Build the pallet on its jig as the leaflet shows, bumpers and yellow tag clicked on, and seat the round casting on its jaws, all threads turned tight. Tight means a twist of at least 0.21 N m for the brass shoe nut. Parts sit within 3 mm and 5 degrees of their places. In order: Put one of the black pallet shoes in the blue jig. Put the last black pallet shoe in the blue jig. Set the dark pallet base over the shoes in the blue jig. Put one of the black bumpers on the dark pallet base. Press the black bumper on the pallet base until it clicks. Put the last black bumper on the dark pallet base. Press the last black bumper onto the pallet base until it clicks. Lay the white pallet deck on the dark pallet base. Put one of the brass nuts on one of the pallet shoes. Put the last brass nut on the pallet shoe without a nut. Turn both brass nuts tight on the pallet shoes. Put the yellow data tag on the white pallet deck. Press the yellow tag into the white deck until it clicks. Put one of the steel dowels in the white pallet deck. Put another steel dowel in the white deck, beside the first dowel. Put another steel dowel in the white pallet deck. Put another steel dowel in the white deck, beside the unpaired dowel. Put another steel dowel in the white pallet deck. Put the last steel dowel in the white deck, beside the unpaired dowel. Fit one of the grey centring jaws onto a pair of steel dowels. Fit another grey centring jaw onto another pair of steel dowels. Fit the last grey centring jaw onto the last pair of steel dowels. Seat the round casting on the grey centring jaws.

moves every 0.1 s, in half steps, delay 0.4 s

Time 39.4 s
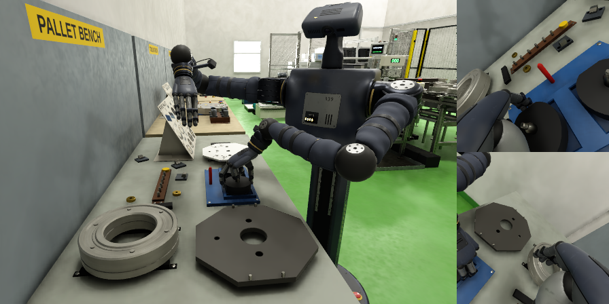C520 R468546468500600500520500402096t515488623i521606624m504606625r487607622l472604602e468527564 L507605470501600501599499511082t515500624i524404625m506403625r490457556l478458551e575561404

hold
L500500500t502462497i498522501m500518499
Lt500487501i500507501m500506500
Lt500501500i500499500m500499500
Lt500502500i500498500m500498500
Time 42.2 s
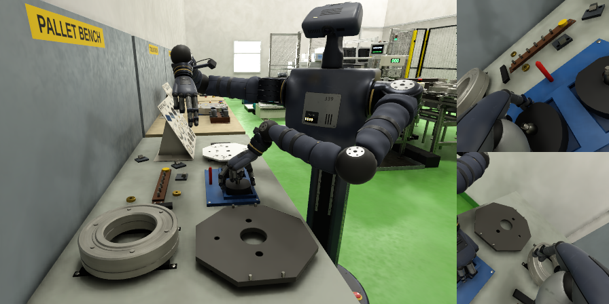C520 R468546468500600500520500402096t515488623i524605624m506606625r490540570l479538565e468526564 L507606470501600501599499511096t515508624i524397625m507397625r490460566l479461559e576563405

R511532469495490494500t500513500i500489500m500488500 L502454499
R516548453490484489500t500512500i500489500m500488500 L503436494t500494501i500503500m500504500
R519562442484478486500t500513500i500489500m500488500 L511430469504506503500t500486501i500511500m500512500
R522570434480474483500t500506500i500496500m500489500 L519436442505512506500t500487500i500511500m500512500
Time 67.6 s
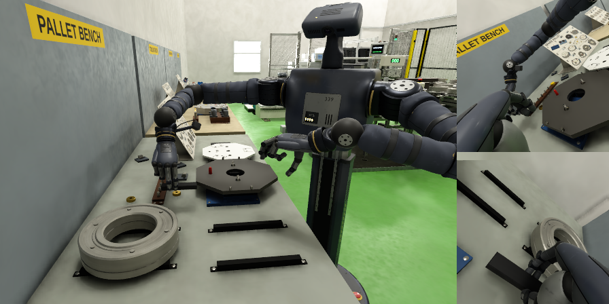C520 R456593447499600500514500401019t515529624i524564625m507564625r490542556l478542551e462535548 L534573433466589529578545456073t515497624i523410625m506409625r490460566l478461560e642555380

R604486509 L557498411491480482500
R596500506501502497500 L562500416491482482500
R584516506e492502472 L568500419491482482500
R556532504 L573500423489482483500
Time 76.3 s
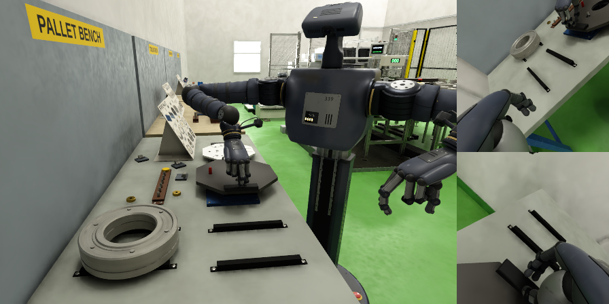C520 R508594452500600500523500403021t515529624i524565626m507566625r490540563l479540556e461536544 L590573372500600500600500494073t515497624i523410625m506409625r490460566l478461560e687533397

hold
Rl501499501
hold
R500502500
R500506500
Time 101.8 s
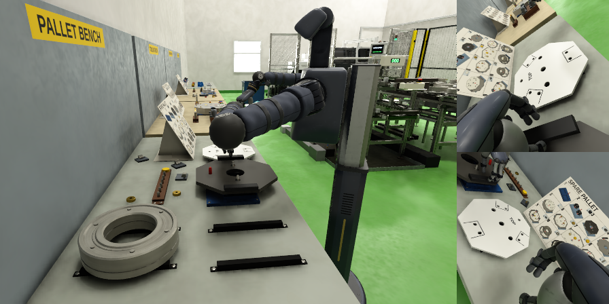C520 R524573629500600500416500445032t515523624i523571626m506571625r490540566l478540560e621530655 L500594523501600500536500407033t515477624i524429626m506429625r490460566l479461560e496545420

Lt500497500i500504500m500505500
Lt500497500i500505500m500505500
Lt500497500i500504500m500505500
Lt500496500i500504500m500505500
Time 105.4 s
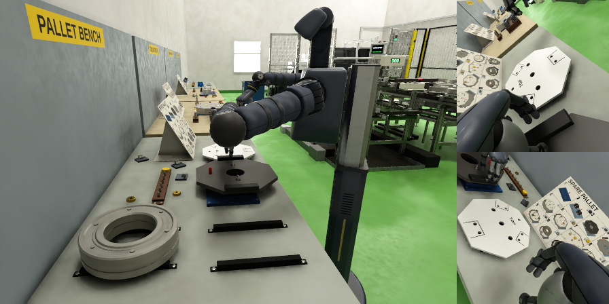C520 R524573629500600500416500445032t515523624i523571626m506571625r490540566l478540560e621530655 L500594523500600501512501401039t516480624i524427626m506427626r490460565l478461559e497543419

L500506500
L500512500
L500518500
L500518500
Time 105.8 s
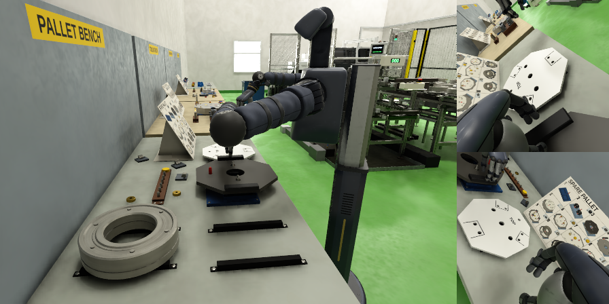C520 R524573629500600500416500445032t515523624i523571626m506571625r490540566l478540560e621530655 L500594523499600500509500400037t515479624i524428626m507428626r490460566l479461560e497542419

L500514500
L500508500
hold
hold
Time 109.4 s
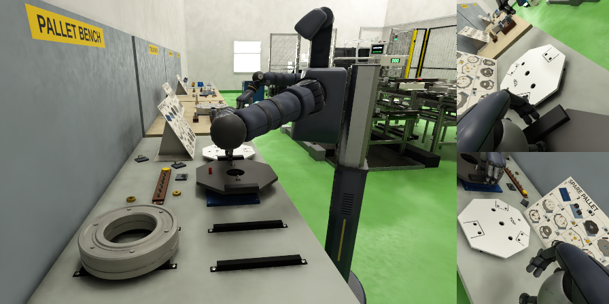C520 R524573629500600500416500445032t515523624i523571626m506571625r490540566l478540560e621530655 L500598523500600500510500400035t514477624i524428625m506428625r491460560l479460555e497544419

Lr500500502
hold
R497500499t500496500i500504500m500504500 L500496500
R487502498498498501500 L500488500
R471508493494496505500 L496474505503506496500t501503500i500497500m500496500e496480497
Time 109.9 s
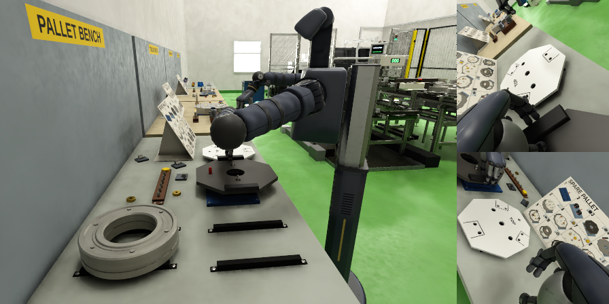C520 R524573629500600500416500445032t515523624i523571626m506571625r490540566l478540560e621530655 L500598523499600500510500400034t514477624i524429625m506429626r490460565l479461560e497544419

R451516488489494510500 L488458511508514494500
R438526476483490516500 L478458523513522491500
R433538463477484521500 L468474537519534485500
R445548447474482527500 L459488546527542483500
R474554433472480533500 L455500548533542485500
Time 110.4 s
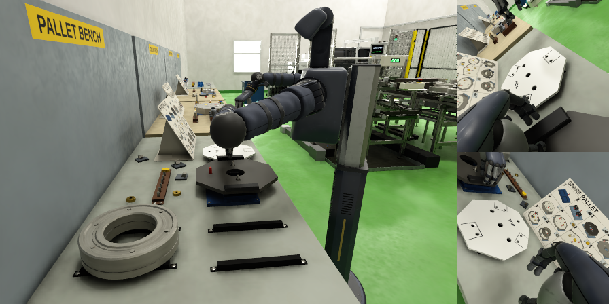C520 R521574628498600498417497444039t515520624i523574626m506574625r490540566l478540560e618531656 L500595523501600501508501400034t515478625i524428625m506429626r490460566l479461560e497542419

R509554427472482533500 L459508546536542486500
R542546430476484531500 L465512545537542489500
R558538443480488526500 L463516546538540491500
R556526457486492521500 L460518548537538494500
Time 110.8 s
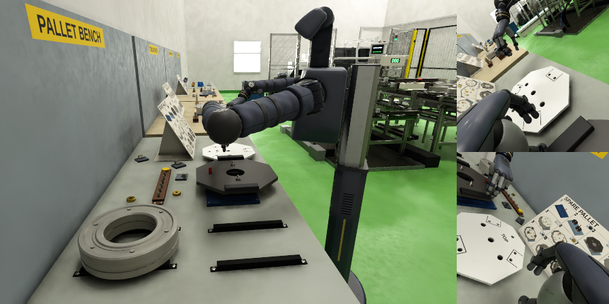C520 R507582619484597481426476437040t515519624i523575626m506575625r490540566l478540560e609535657 L494589531512598514485516402040t515480625i524426625m506425626r490460566l479461560e494543423

R543516471491494514500 L462518545532530497500
R526508484495496507500 L473514535521520498500
R512504493 L484510522512510501500
L493504508
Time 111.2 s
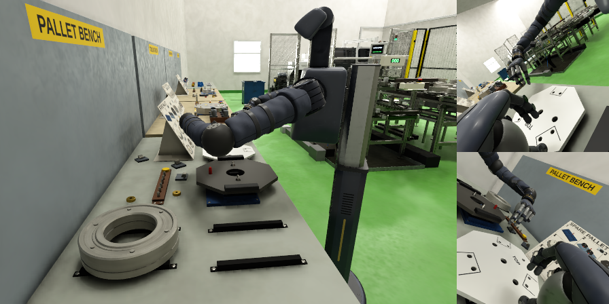C520 R513592604467586461442449436040t515519624i523575626m506575625r490540566l478540560e614541656 L486591542528590534459543420040t515480625i524426625m506425626r490460566l479461560e490556436

L498500501500500500500
L497500499500500500500
L498500501
hold
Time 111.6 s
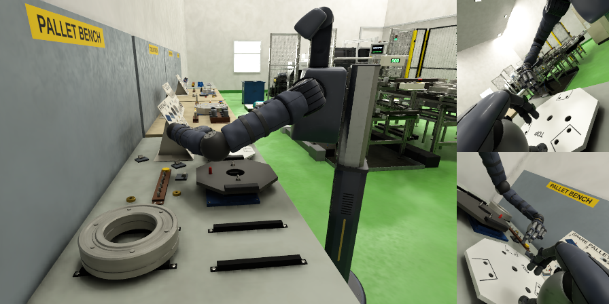C520 R519594599463582456447443437040t515519624i523575626m506575625r490540566l478540560e619541655 L480594550537582544448557437040t515480625i524426625m506425626r490460566l479461560e488564450

hold
R499504498500498500500 L502504499
R499512498 L500512500
R500522500 L498522501
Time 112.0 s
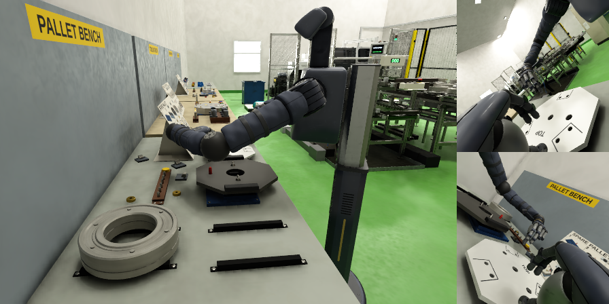C520 R520594599463582456447443437040t515519624i523575626m506575625r490540566l478540560e619541655 L479594550537582544448557437040t515480625i524426625m506425626r490460566l479461560e488564450

R500528500 L499528503
R500532500 L501532502
R500534500e494524497 L500534500e501508506
R500534500e497528495 L500536500
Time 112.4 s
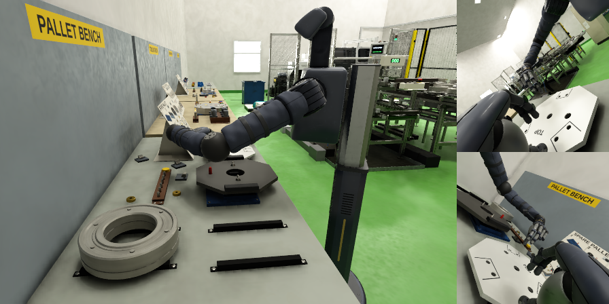C520 R520596599463582456448443437040t515519624i523575626m506575625r490540566l478540560e618541655 L479596550536582544448557437040t515480625i524426625m506425626r490460566l479461560e488565451

R500534500e497528495 L500534500
R498528496e493526495 L504528503
R494520492 L508522507
R489512488500500500500 L510512511
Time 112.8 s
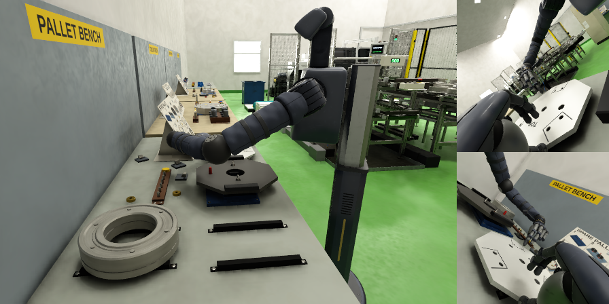C520 R519603599463582456448443437040t515519624i523575626m506575625r490540566l478540560e617545655 L479603551537582544447557437040t515480625i524426625m506425626r490460566l479461560e489567452

R488504486 L511504512
R491500487e494514497 L511500512t500501500
R493500490e500516496 L507500510
R497500495 L505500506
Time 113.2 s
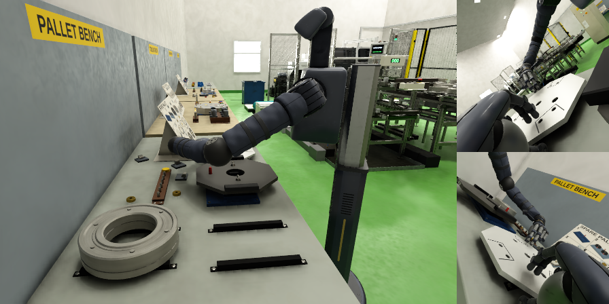C520 R518609598463582456448443437040t515519624i523575626m506575625r490540566l478540560e616551654 L480609552537582544448557437040t515480624i524426625m506425626r490460566l479461560e490570454

hold
R499502498
Rt500501500i500495500m500496500 Li500504500m500505500
Ri500488500m500488500 Li500511500m500512500
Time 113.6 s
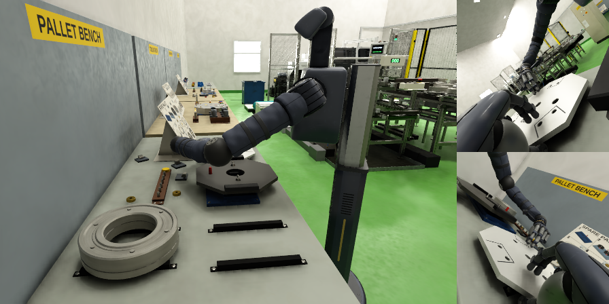C520 R517609596464582456448443437040t515519624i523575626m506575625r490540566l478540560e615554653 L482609554536582544448557437041t515481624i524426625m506425626r490460566l479461560e490570455

Rt501512498i500494499m500495499r500500499l501500499 Lt501489498i499504499m500505498r500499499l500500499
Rt502528493i499491497m500492496r500500497l501500498 Lt502473493i498509497m500508495r500500498l500500497
Rt504542484i498487494m499488493l501500497 Lt504459485i498513495m500512493r500500497
Rt505542482i498485494m499486493r500500497 Lt504458482i498515495m500514494r500500497l501500497
Rt505542481i498483494m499485495r500500497l500500498 Lt504459482i499515495m499515495r500500497l501499498
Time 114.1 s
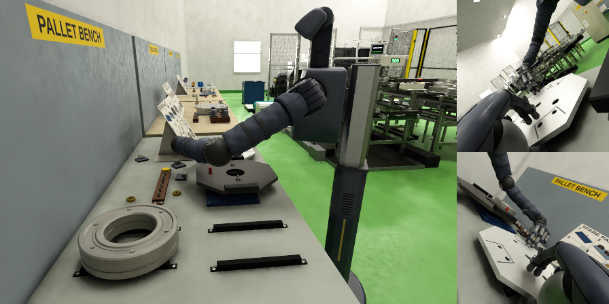C520 R517609596464582456448443437036t515519624i523570626m506570625r490540566l478540560e615554653 L482609554536582544447557437037t515482624i524430625m506430626r490460566l479461560e490570455

Rm500488496l500500498 Li499510497m499515495r500500497l501499498
Rt505542480m500489497r500500497l500500498 Lt504459481r500500497l500500498
Rl500501498 Li499508498r500500497l500500498
Ri499486495r499500497l500501498 Lt505459481i499507497m500513495l500500498
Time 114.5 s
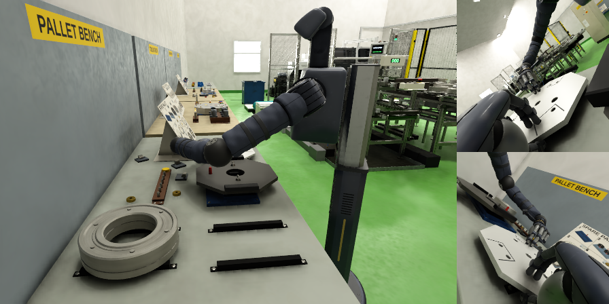C520 R517610596463582456448442437023t515526623i522564624m505563621r491540563l479540557e615554653 L482610554536582544448557437021t516474623i522440622m506436622r490460563l479461557e490571455

Lt504461483i499506498m500512496r500499498l500499498
Rt504541481i499487495m500491497r500501498l500501498 Lt504463484i499505498m500511496l500499498
R498494492t504539483i499488496m500492498l500501498 Lt503465486i499504499m500510497r500499498
R498488492t504538484i499489496 L507488505t503466487m500509497r499499499l500499499
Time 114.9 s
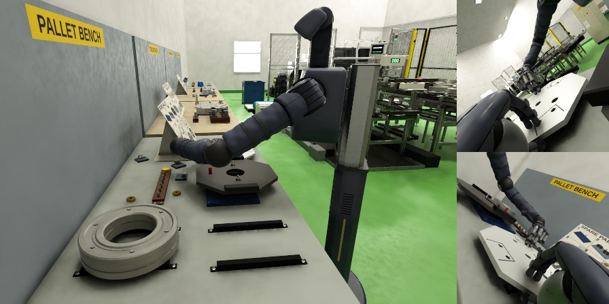C520 R517609596463581455448441438021t515525624i522562623m505562622r491540560l479540554e615554653 L482609554537581545448558437020t516475624i523442622m506437622r490460559l479460554e490571455

R498478492m500493498r499501499e503496501 L507478505t503467487i500503499
R498466492t503537485i499489497e504496500 L506464508t503468488m500508498r499499499
R499456494t503536485i499490497r499501499e503482505 L508452507r500498499
R499444494 L508440507
R497436495 L508432507
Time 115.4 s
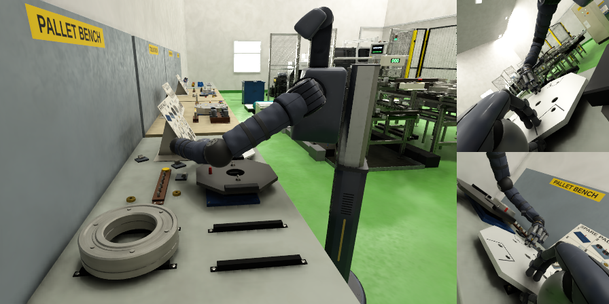C520 R517609596463581455448441438021t515525624i522562623m506562622r491541557l478542552e615554653 L481609554537581545448558437021t516475624i522442622m506437622r490459557l478459551e490571454

R499436494m500494499r500502499 L507434505498502501500
R498442492 L507440505e487468498
R499456494t503535486 L510452506
R499468494i500491497m500495499 L508464507
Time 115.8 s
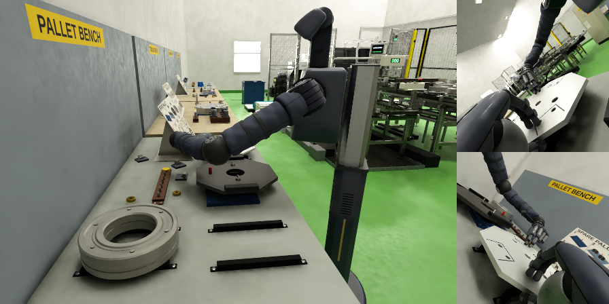C520 R517601596463581455448441438022t515525624i522562623m506562622r490542556l478542551e617551653 L481601554537581545448558437021t516475624i523442622m506438622r490457556l478458551e489568453

R499480494t502535486 L508478507
R499488494 L508484507
hold
hold
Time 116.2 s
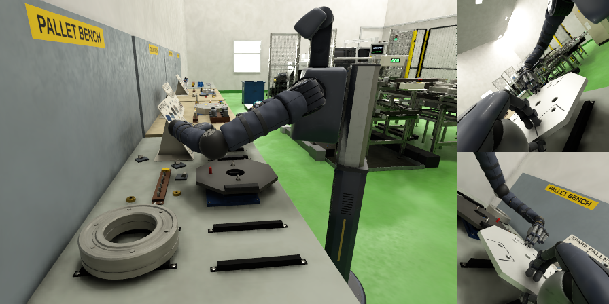C520 R516589596463581455448441438021t515525624i522562623m506562622r490543556l478542551e619546654 L481590554537581545448558437021t516475624i523442622m506438622r490457556l478458551e487563451

hold
B496500500
Li499502500m499506499 B483500500
Rt502534487i499492498m500496500 B468500501
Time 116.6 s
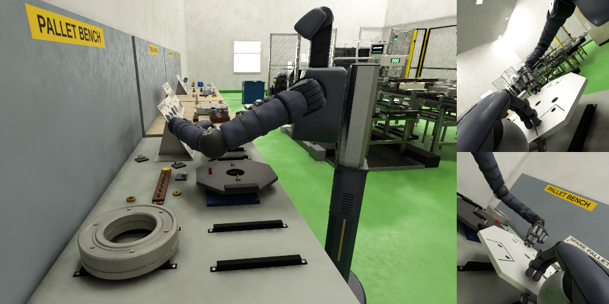C520 R516587596463581455448441438021t515525624i523562623m506562622r490543556l478542551e619545654 L481588554537581545448558437021t516475624i523442622m506438622r490457556l478458551e487562451

B457500501
B455500500
B462500500
Rt501533487i499493498m500498500 B476500500
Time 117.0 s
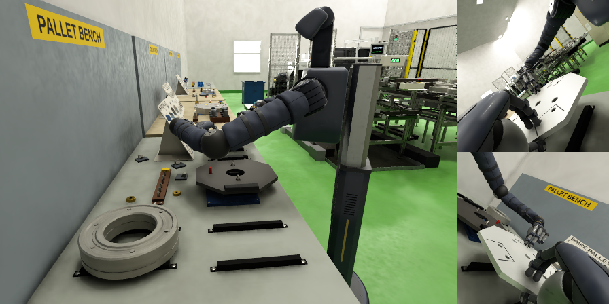C520 R519588595463581455448442438021t515525624i523562623m506562622r490543556l478542551e622545653 L484589553538581544449558437021t516475624i522441623m506438622r490457556l478458551e490562450

Rt501532488i499494498 L495500512
Lt502468488i500502499
Lm500505499
Rt502533488
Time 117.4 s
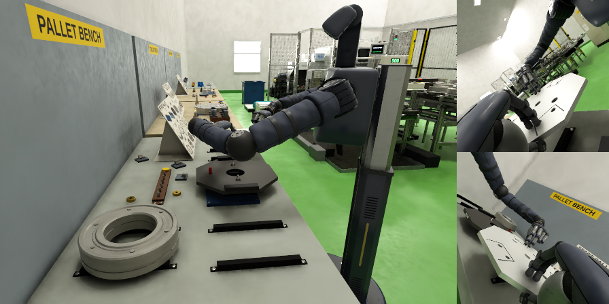C520 R539587587462581455448441438022t515525624i523562624m506562622r490543556l478542551e639545646 L504587545537582545448558437021t516475624i522441623m506438622r490457556l478458551e506562443

Lt503468488m500506499
Rt502534487i499493498m500497500 Lt503467487i500503499
hold
hold
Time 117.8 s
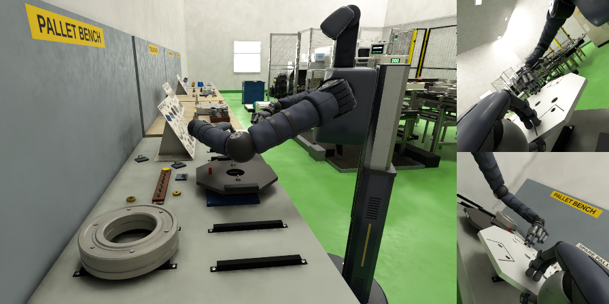C520 R537588588463581455448442438022t515525624i523562623m506562622r490543556l478542551e640545646 L502588545537581545448558437021t515475624i522441622m506438622r490457556l478458551e508562442

hold
hold
R500488491 L509484504
R499480489 L508478503
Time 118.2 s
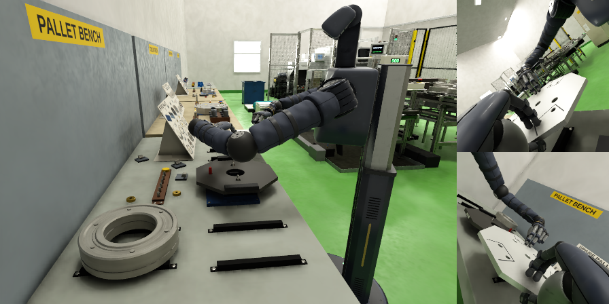C520 R538588588463581455448442438022t515525624i522562623m506562622r490543556l478542551e640545646 L503588545537581545448558437021t516475624i523442622m506438622r490457556l478458551e508562442

R496470484 L505468497
R495464473 L504462486
R492466455 L501462468
R490474438 L498470449
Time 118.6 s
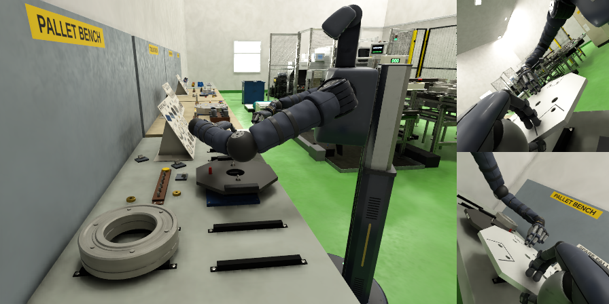C520 R538586587463581455448441438022t515525624i522562623m506562622r490543556l478542551e640545646 L503587545537581545448558437021t516475624i523442622m506438622r490457556l478458551e508562442

R486484422 L494480433e510480450
R482490410t502535486i500493498m500498501 L491488423e514480445
R480492406 L489492420e519484445
R481494408 L491494419e520486449
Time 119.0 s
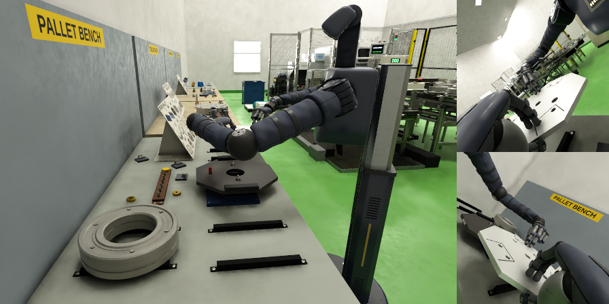C520 R537581581463581455448442438022t515525624i522562623m506562622r490543556l478542551e639544646 L502581539537581545448558437021t516475624i523442622m506438622r490457556l478458551e508559438

R484496414e413488503 L492492425i499505498m500508497e521484453
R486494422e418502494 L494492433
R486494422e429548481 L494492433
R483494416e425580465 L490492426t503466487
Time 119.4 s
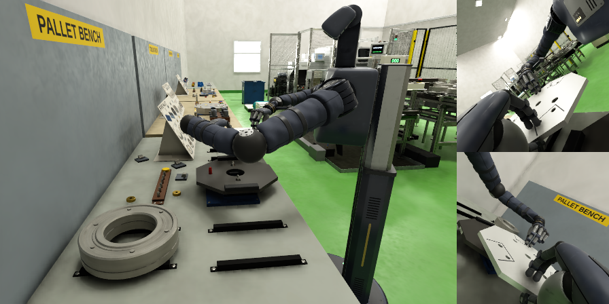C520 R533580563463581455448442438022t515525624i523562623m506562622r490543556l478542551e629548647 L498580521537581545448558437021t516475624i523442622m506438622r490457556l478458551e512556426

R479494409 L489492420t503465486
R479494405 L488492416
R481494404t501534486m500499501 L487494414
R481494404 L488494416
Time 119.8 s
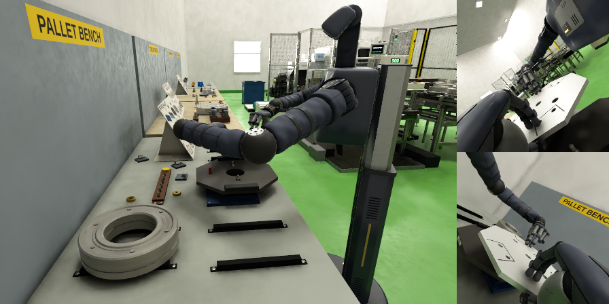C520 R530580546463581455448441438022t515525624i523562624m506562622r490543556l478542551e614552645 L495580504537581545448558437020t516475624i522442622m506438622r490457556l478458551e517554416

R481496408 L489494420e517480476
R482502414 L490502426e514480479
R487514428 L493512440
R491528448 L497524461
